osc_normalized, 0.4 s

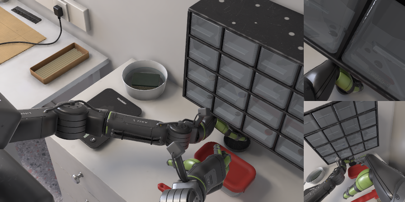R 425 -211 229, 39 71 -59, 87 -48 0, 96, tips 15 -12 123, 21 106 124, 4 106 125, -13 107 122, -28 104 102. L 699 -179 74, 56 -73 -40, -79 -61 0, 71, tips 16 -6 124, 21 -91 125, 4 -93 125, -12 -92 122, -28 -90 109. Camera -70 -542 1017, 51 48 -72, 68 -73 -1

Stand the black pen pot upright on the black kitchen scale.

[0.001, -0.004, -0.001, 0.000, 0.000, 0.000, -1.00, 0.000, 0.000, 0.000, 0.000, 0.000, 0.000, 0.000, 0.000, 0.000, 0.000, 0.000, 0.000, 0.000, 0.000, 0.000, -0.047, 0.110, 0.031, 0.000, 0.000, 0.000, -0.18, 0.000, 0.000, 0.000, 0.000, 0.000, 0.000, 0.000, 0.000, 0.000, 0.000, 0.000, 0.000, 0.000, 0.000, 0.000]
